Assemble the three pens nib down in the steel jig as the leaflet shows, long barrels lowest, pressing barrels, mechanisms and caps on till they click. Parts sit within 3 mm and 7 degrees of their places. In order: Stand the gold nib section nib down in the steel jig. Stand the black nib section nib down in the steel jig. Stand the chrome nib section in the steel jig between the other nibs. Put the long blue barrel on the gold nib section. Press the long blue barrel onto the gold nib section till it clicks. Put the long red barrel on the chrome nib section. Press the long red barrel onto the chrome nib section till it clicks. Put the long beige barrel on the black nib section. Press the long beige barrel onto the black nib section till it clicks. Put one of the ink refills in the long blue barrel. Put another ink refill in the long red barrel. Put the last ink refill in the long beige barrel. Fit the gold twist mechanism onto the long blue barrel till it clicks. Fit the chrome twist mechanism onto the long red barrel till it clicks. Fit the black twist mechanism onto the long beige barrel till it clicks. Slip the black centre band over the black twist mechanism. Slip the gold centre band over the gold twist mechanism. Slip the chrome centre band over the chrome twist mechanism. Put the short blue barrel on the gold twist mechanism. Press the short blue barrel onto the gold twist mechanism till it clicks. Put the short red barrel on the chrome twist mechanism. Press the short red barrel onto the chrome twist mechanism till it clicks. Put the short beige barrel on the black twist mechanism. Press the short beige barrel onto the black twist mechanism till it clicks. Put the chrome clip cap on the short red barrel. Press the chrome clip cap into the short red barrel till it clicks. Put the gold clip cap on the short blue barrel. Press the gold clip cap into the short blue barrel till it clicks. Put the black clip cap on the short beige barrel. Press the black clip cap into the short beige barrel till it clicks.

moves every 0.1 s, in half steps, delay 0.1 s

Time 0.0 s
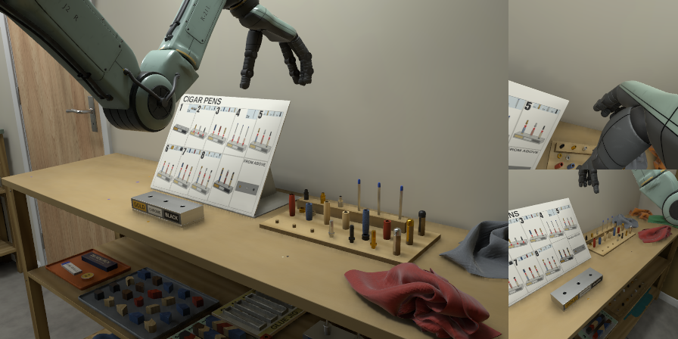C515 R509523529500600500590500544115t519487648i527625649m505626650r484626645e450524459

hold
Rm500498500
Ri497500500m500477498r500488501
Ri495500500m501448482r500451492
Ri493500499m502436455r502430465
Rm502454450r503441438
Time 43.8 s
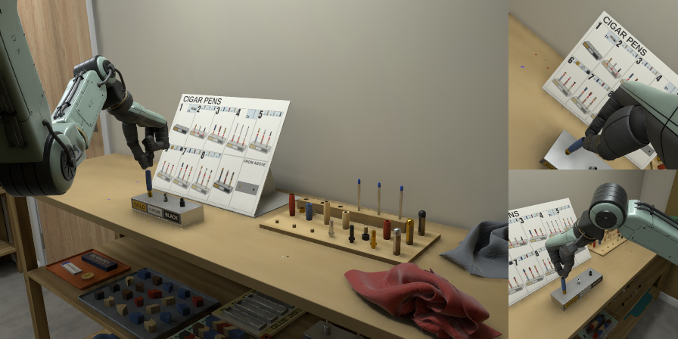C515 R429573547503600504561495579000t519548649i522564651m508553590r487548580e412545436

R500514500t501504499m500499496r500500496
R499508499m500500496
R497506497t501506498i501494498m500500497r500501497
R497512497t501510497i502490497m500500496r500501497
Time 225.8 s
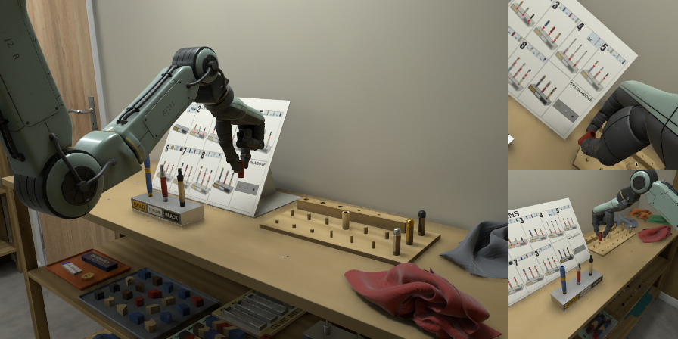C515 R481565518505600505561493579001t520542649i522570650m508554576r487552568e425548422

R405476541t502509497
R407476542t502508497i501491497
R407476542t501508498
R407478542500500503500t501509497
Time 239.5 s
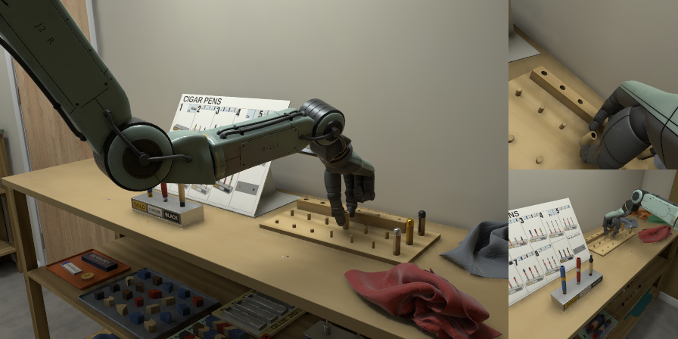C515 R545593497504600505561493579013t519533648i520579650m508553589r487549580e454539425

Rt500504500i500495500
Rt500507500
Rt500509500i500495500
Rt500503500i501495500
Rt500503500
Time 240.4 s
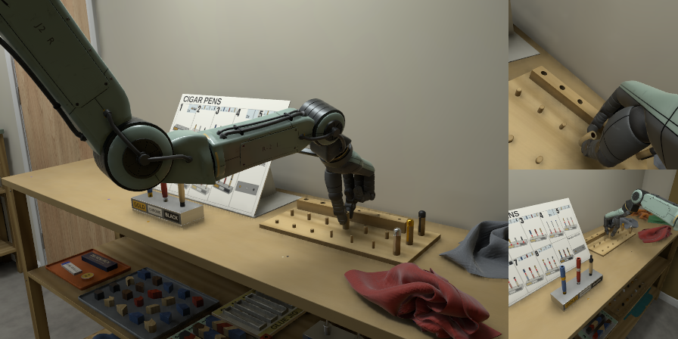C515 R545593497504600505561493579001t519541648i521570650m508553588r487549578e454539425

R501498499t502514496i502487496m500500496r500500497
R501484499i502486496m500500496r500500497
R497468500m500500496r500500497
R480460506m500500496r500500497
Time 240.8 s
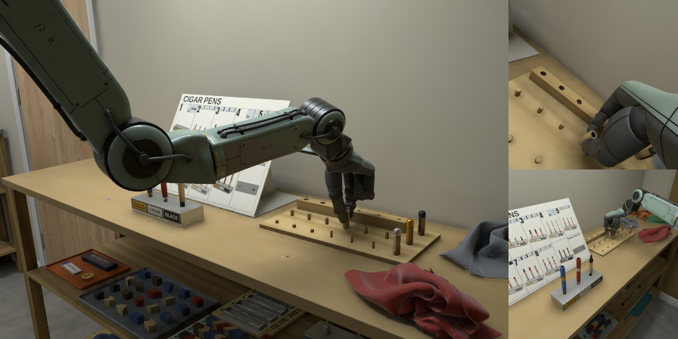C515 R545591497504600505561493579000t519542648i521570650m508552583r487549574e454539425

R462456513i502487495m500500496r500501497
R435460520
R412466525t502512496i502488496m500500497r500501497
R404470528t502513496m500501497r500501497
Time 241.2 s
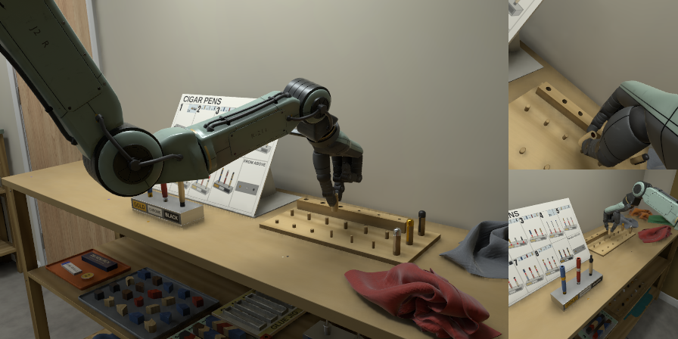C515 R534582500505600505561493579000t519542648i521570650m509552579r487550571e445543424

R402470529
R405470529
R405470529t502514495i502487495m500501499r499501499
R402470529
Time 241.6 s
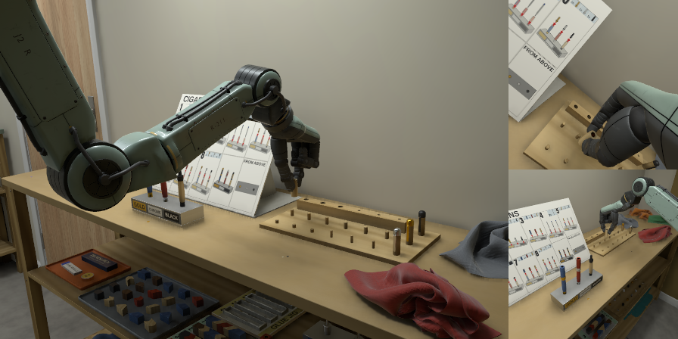C515 R511574508505600505561493579001t519542648i521570650m509554576r487551568e434547422

R402468529
R402468529
R402470529500498503500
R404470528
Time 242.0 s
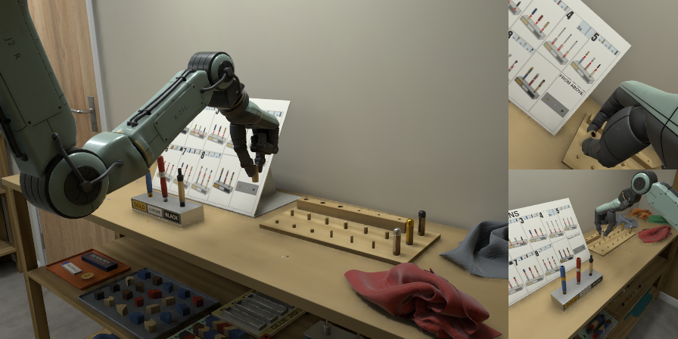C515 R492568513505600505561493579001t519542648i521570650m509554575r486552567e426548421

R405470529
R404468531
R404470528
R409472528
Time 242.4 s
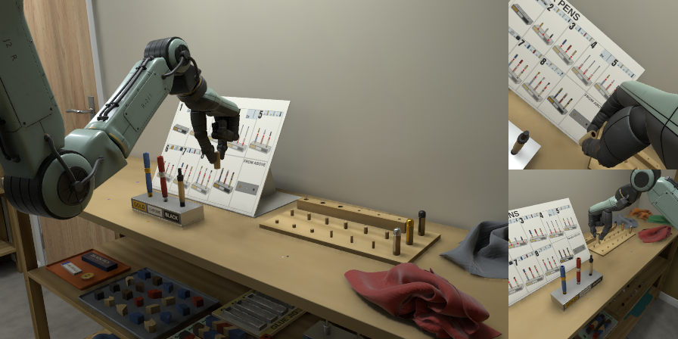C515 R468560520505600505561493579001t519542648i521570650m509554575r486552567e421549422

R418476525
R441490520
R466504511
R486506506
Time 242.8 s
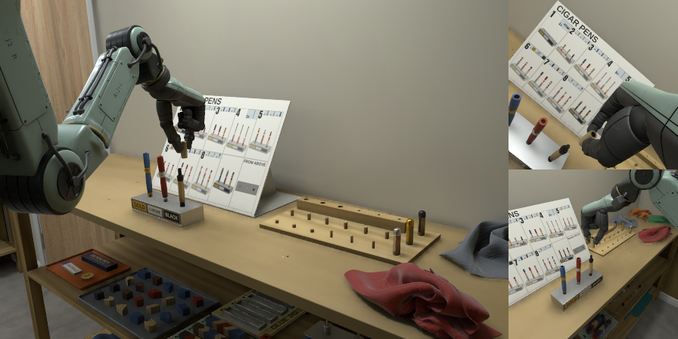C515 R455557524505600505561493579001t519542648i521570650m509554575r486552567e418548425

R496502501
R500500500499500501500
hold
hold
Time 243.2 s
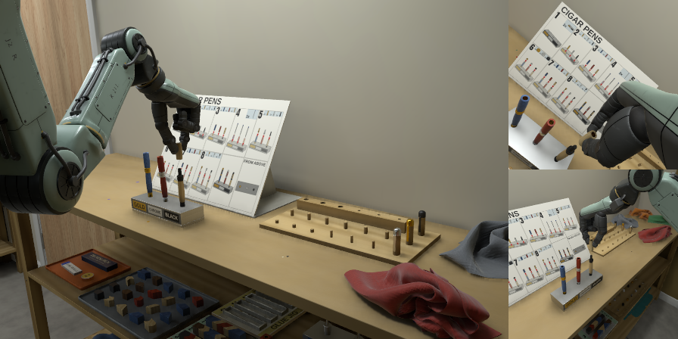C515 R454558525504600505561494579001t519542648i521570650m509554575r486552567e418548425

R500510497501500501500
R499518496503500500500
R497518497504500499500
R499516499
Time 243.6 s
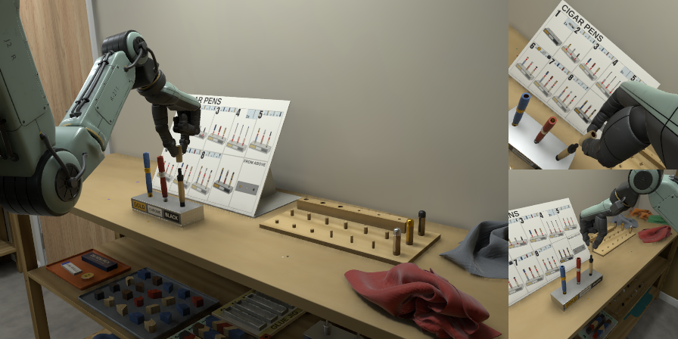C515 R453560524504600506561493579001t519542648i521570650m509554575r486552567e418549422

R499516499
R500514500501500501500
R501514501
R500516500
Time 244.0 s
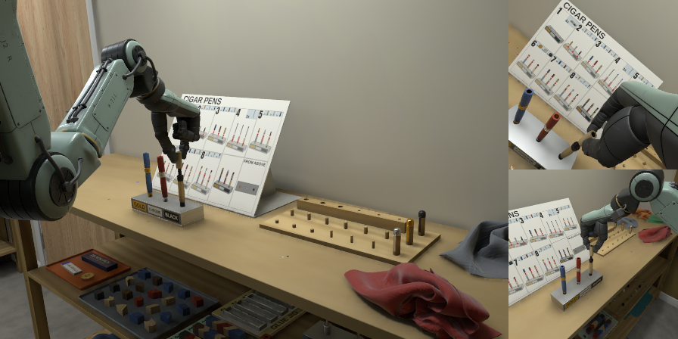C515 R453564524503600507561492579001t519542648i521570650m509554575r486552567e417549420

R499516499
R499516499
R500514500
hold
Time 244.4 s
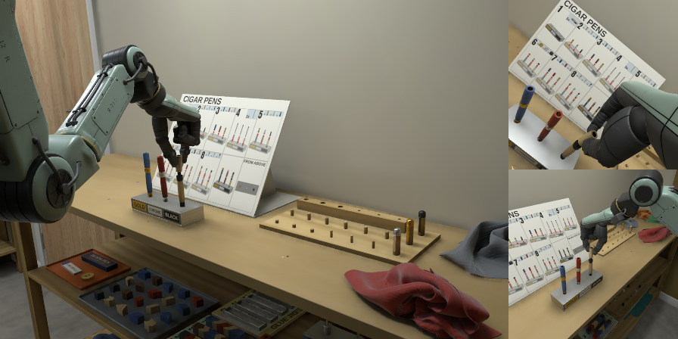C515 R453566524503600508561492579001t519543648i521570650m509554575r486552567e417550419

hold
hold
hold
Rt501507498i501493498
Rt500501500i500499500
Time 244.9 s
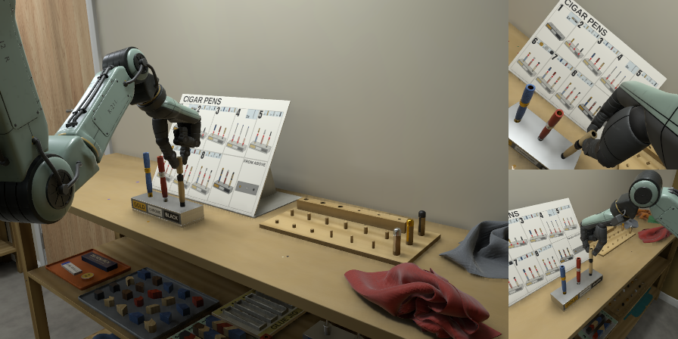C515 R453566524503600508561492579001t519543648i521571650m509554575r486552567e417550419

Rt500499500i500501500
hold
Rt500499500i500500499
Ri500501500
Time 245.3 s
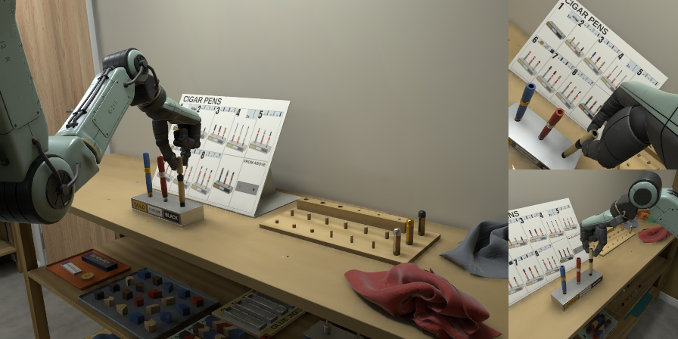C515 R453567524503600507561492579003t519541648i521572650m509554575r486552567e417550419

Rt500497500i499503500
Rt500497500i499503500
R500500500m500500502r500499502
Rt501498500i500502500r500498506
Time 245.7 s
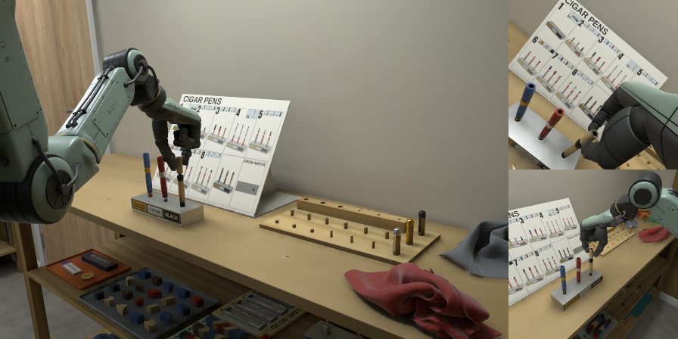C515 R453567524503600507561492579008t519538648i521576650m509554576r486551568e417550419

R500496500t501498500m500498508r501497508
R500486500m500496508r501498508
R500476500m499499508r500499506
R500470500m499501506r500500504
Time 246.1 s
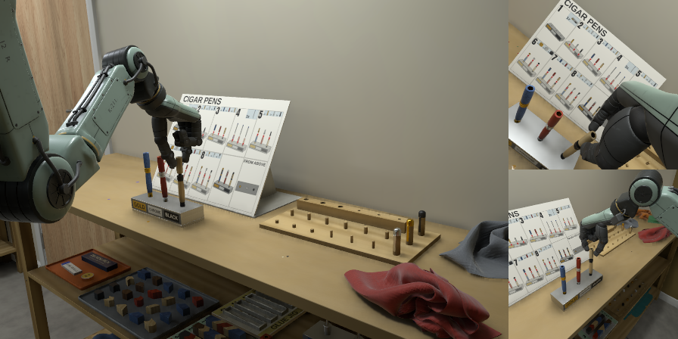C515 R453564524503600507561492579008t520536648i521577650m508551585r487548577e417549420

R500468500t500499501
R500472500m500500503
R500482500m500500502
hold
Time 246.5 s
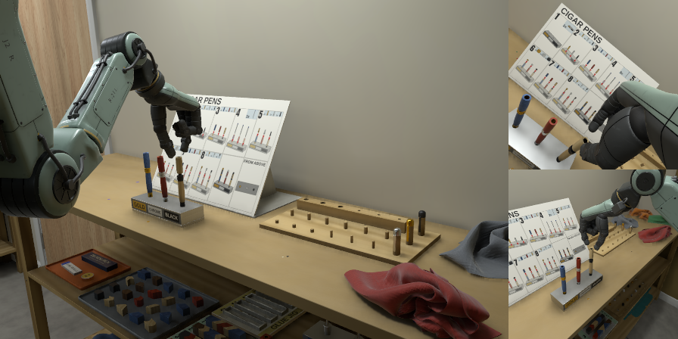C515 R453558524503600507561492579010t520535649i521577650m508552589r487548579e418549423

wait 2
Rt500504500i500498501
Rt500506500i500496501
Rt500506500i500495500
Rt500505500i501493500
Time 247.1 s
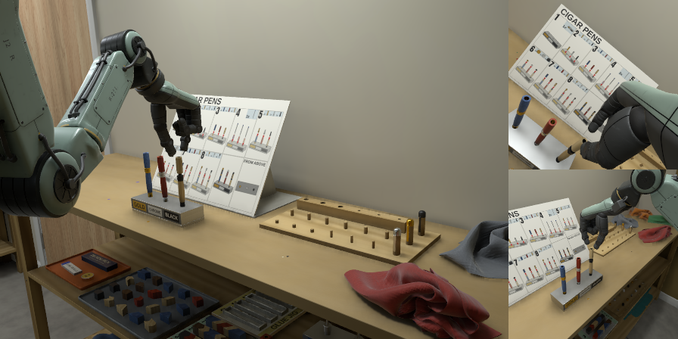C515 R453558524503600507561492579003t520540649i521573651m508552590r487548579e418549423

Rt500505500i501493500
Rt500505500i501494500
Rt500505500i501493500
Rt500505500
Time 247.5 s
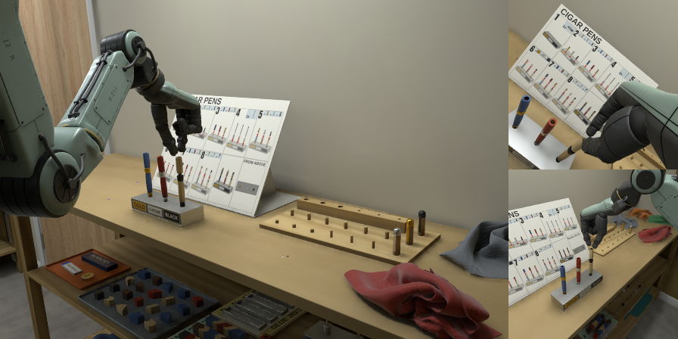C515 R453558524503600507561492579000t520546649i522566651m508552590r487548579e418549423

R501502499499500499500t500502499i500497499
R503508500494500500500t500506498i501493498m500500498r500500499
R501514501494500500500t500507498i501492498m500499496r500500496
R501514501497500500500t500505499i501495499
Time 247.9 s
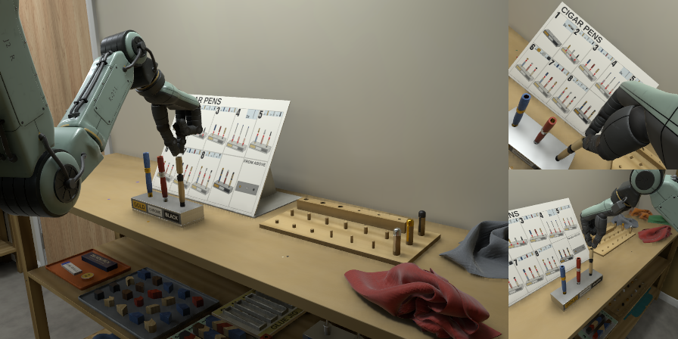C515 R453560524504600504561494579000t520548649i522563650m508552588r487548578e418549424

R499510501m500500496r500500496
R499506501t501506498i501494498r500501498
R499508501t501509497i501491497m500501497r500501498
R499516501t501513496i502487496m500500496r500501497
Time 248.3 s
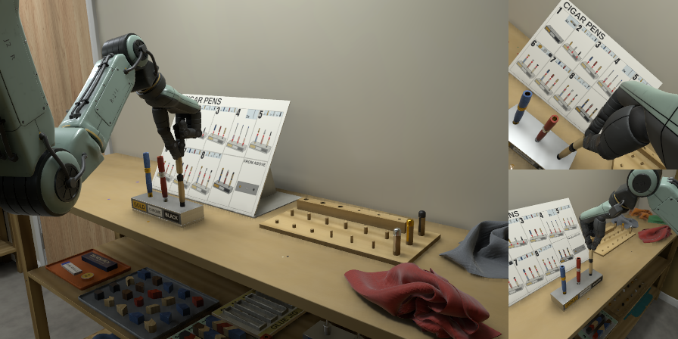C515 R453561524504600504561494579000t520548649i523563650m508552584r487549574e418549423

R497522500r500501497
R499526499t501511497i502489496m500500496r500501497
R500526497t501505499i500498499m500501499r500501499
Rt501502500i500501501m500500503r500499503
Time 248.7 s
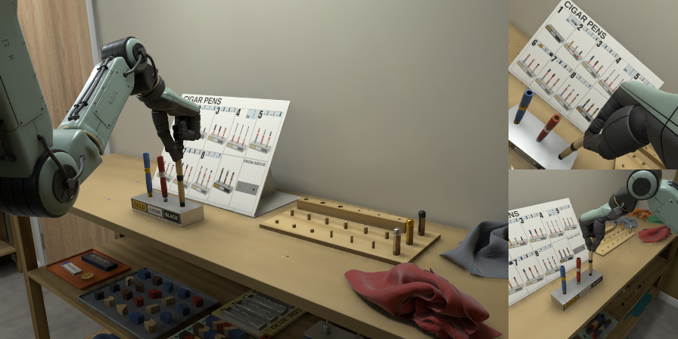C515 R453563525504600505561494579000t519548649i523561650m508552579r487550570e418549422

Rt502515496i502488496
Rt502514496i502489496m500500501r500500501
Ri502487496m500501497r500501498
R500512500t502514495i502487495m500500497r500501497
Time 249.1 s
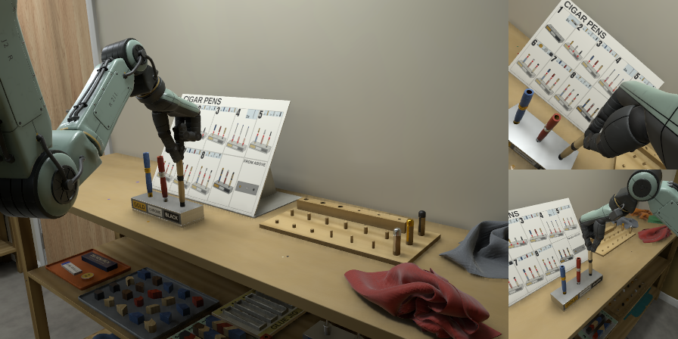C515 R453563525504600505561493579000t519548649i523562650m508553582r487550573e417549422

R500506500t502510497i501491497m500501497
R500500500t501511497i501489497m500500499
R500492500i501488496r500500499
R500484500t502513496i502487495m500500499
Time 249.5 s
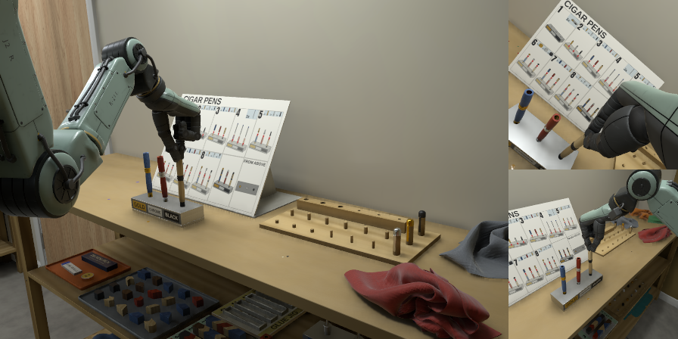C515 R453562525504600504561495579000t518549649i523562650m508553579r487550570e418549423

R503478497t501502499i499501500m500500501r500500501
R506478494t501503499i500499500m500499505r500499504
R508484494t502509497i501491497
R506492497t502511497i502489497m500500501r500500501
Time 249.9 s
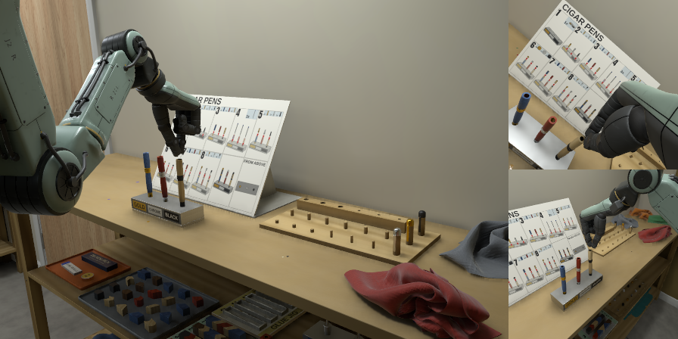C515 R454558524504600504561494579000t518549649i522563651m508552583r487550573e418548425

Rt502510497i502491497m500501498r500501498
Rt502508498i501493498
Rt501502499i499500500m500500502r500499502
Rt501502499i500502500m500499505r500498505
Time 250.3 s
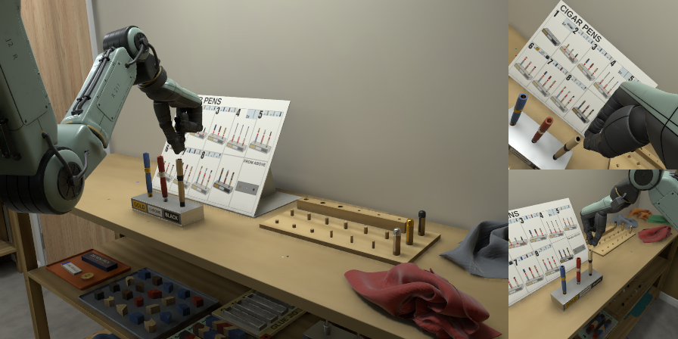C515 R454557524504600504561495579000t518548649i523562650m508553581r487550571e419548425

Rm500499506r500499506
Ri500499500
Rt501503499i500501500m500500503r500500503
Rt501504499i500501500
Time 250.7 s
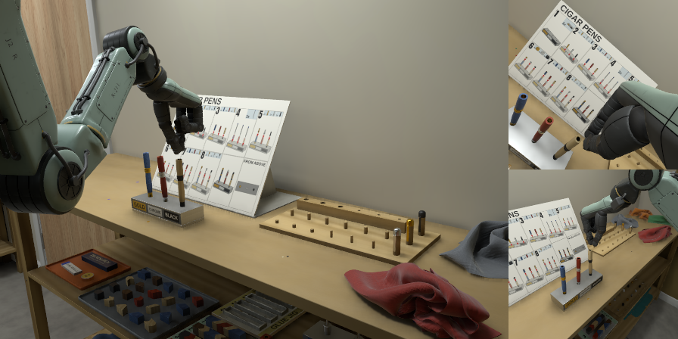C515 R454557524504600504561495579000t518547649i522563651m508552587r487549578e419548425

Rt501506498i501496499m500501500r500500499
R504500499m500500498
R518504490t501499500i500501500m500500499r500500499
R537508477t501489500i498514501m500500501r500500501
